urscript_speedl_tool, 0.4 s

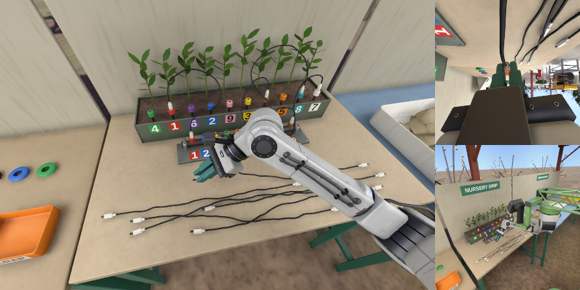R -47 450 266, -68 72 -13, 36 17 -92, 11. Base. Head -12 50. Camera 536, 0 77 64, 100 0 0

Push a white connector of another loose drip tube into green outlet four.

speedl(in_tool([-0.039, -0.031, -0.101, -0.10, 0.39, -0.57]), a=5)
rq_move(255)
set_base([0.000, 0.000, 0.000])
set_head([0.00, 0.00])
